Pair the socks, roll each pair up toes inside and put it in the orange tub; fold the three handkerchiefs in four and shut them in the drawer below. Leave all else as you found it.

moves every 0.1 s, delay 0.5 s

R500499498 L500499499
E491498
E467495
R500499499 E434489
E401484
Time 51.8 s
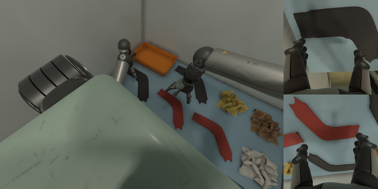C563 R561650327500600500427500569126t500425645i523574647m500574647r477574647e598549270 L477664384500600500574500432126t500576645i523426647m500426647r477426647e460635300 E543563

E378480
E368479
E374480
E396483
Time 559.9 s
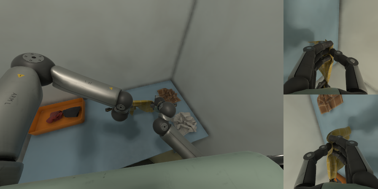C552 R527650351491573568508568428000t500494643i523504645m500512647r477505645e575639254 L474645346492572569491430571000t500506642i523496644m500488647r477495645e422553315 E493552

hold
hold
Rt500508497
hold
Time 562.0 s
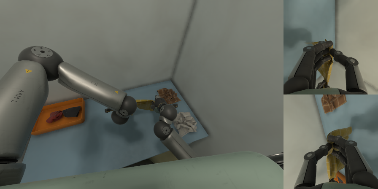C552 R527648350490569572507572431000t500495643i523502644m500512647r477504645e573640247 L474643345491568572492427568000t500506642i523496644m500488647r477495645e430549316 E493552

R502499499 Le502490499
R501499499 L498499498e502491499
Le501493499
hold
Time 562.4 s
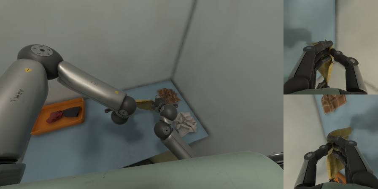C552 R527648350490569571507572431000t500495643i523502644m500512647r477504645e573640247 L474643345491568572492427568000t500506642i523496644m500488647r477495645e430547316 E493552

hold
R500499499
hold
hold
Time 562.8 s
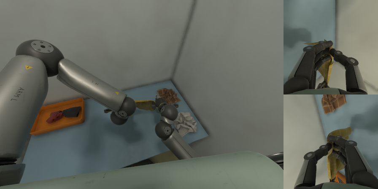C552 R528648350490569571507572431000t500495643i523502644m500512647r477504645e573640246 L473643345491568573492427568000t500505642i523496644m500488647r477495645e432544316 E493552

hold
hold
hold
hold
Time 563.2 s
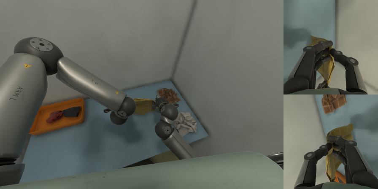C552 R528648350490569572507572431000t500495643i523502644m500512647r477504645e574640247 L473643345491568572491427568000t500505642i523496644m500488647r477495644e433543316 E493552

hold
hold
hold
hold
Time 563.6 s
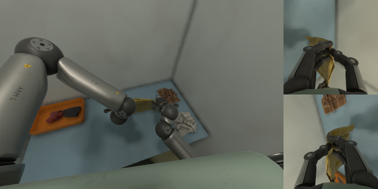C552 R528648350490569571507572431000t500495643i523502644m500512647r477504645e574640247 L473643345491568572492427568000t500505642i523496644m500488647r477495644e433543316 E493552

hold
hold
hold
hold
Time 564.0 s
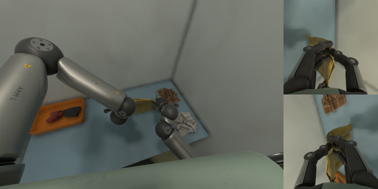C552 R528648350490569571507572431000t500495643i523502644m500512647r477504645e574640246 L473643345491568572492427568000t500505642i523496644m500488647r477495644e433543316 E493552

hold
hold
hold
hold
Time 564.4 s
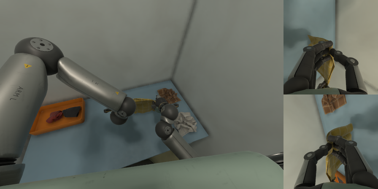C552 R528648350490569571507572431000t500495643i523502644m500512647r477504645e574640247 L473643345491568572492427568000t500505642i523496644m500488647r477495644e433543316 E493552

hold
hold
hold
hold
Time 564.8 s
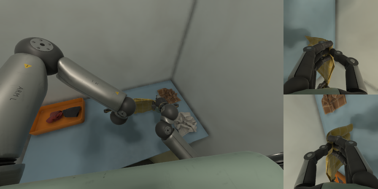C552 R528648350490569572507572431000t500495643i523502644m500512647r477504645e574640247 L473643345491568572492427568000t500505642i523496644m500488647r477495644e433543316 E493552

hold
hold
hold
hold
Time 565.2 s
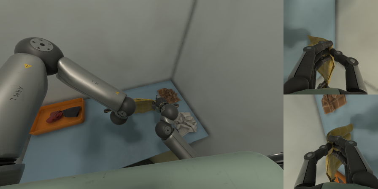C552 R528648350490569572507572431000t500495643i523502644m500512647r477504645e574640247 L473643345491568572492427568000t500505642i523496644m500488647r477495644e433543316 E493552

hold
R500502499499500500500e494500496 L500503499e500498500
R500507500e489501489 L500508499499500499500e501498500
R501511500498500500500e483501483 L500511500498500499500e497502500
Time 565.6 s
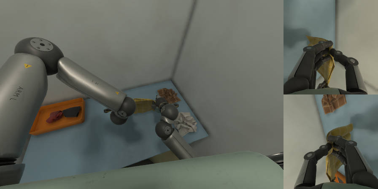C552 R528648350490569572507572431000t500495643i523502644m500512647r477504645e574640247 L473643345491568572492427568000t500505642i523496644m500488647r477495644e433543316 E493552

R501514500497500500500e477501482 L499513502498500500500e492506500
R500513504496500499500e473501491 L498513505496500499500e486505499
R499512508495500499500e472501503 L498513508495500499500e481504498
R498510513495500499500e475501514 L497511513494501499500e476506496
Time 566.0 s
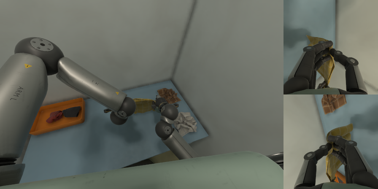C552 R528648350490570571508572431000t500495643i523502644m500512647r477504645e573640246 L473643345491568572492427568000t500505642i523496644m500488647r477495644e433543316 E493552

R497510517495500499500e482500522 L497511516494501499500e476507496
R498510517494500499500 L498510516494500499500e478510495
R499510515493500500500 L498509515494500499500e479513495
R499511514493500500500 L498510514493500499500e484511496
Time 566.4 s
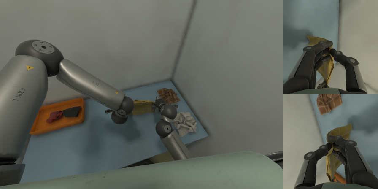C552 R528654352491573568508568427000t500495643i523502644m500512647r477504645e563641240 L473649347491571570491430571000t500505642i523496644m500488647r477495644e431545316 E493552

R498511514494500499500 L498511514493500499500e492506497
R498510513494500499500 L498511514494500499500
R498511513494500499500m500490496 L498511513494500499500
R499511514494500499500 L498511513493500499500
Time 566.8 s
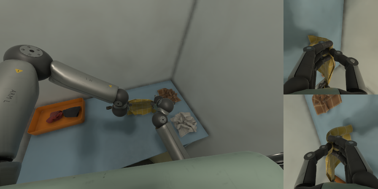C552 R527659357491578562509563423000t500495643i523502644m500512647r477504645e556641247 L472654352492576564491436576000t500505642i523496644m500488647r477495644e422548315 E493552

R499511514493500499500 L498511513493500499500
R499512514493500499500 L499511513493501499500
R498512513493500499500 L499511513494501499500
R498511513493500499500 L498512513493500499500
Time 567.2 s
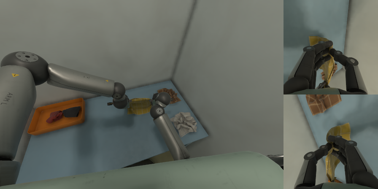C552 R527665365492585553509553416000t500495643i523502644m500512648r477504645e553640257 L471660360493583555489445583000t500505642i523496644m500488647r477495644e418552313 E493552

R499511513493500500500 L498512513493500499500
R499512513493500500500 L498512513493500499500
R498512514493499499500 L498512513493500499500
R499512514493500499500 L498512513493500499500t500494498
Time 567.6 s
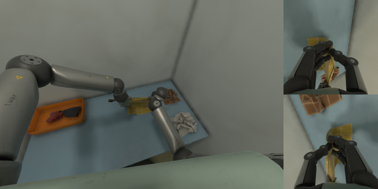C552 R526671371494590544510544411000t500495643i523502644m500512647r477504645e550637266 L470666366495589545489454588000t500505642i523496644m500488647r477495644e419554314 E493552

R499511513493500499500 L499511514493500499500
R498510512493500499500 L499510512493500500500
R499508511494500499500 L499508510493500500500t500494497m500509497e519519501
R500506507495500499500 L499507507495499500500i500501500
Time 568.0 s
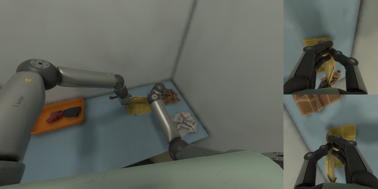C552 R525677377494594533510534406000t500495643i523502644m500512647r477504645e545634275 L469671372496593536489464593000t500505642i523496644m500488647r477495644e422558314 E493552

R499503504497500500500 L498505504497499499500t500494497
R499500501499500500500
R500499499 L499499499500500500500
R501499498500500500500 Lr500502500
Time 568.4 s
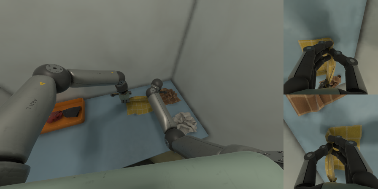C552 R524682383496597522511523403000t500495643i523502644m500512647r477504645e541628285 L469677378498597525489475596000t500505643i523496644m500487647r477495644e429563315 E493552

hold
hold
hold
R501499500 Lt500493497
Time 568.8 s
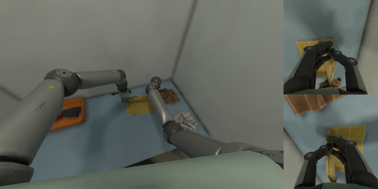C552 R524684385496598517511517402000t500495643i523502644m500512647r477504645e540625290 L468679380498598519488481597000t500505643i523497644m500487647r477495644e432568315 E493552

hold
hold
hold
R501500502499500500500 L501501499499500500500m500510497
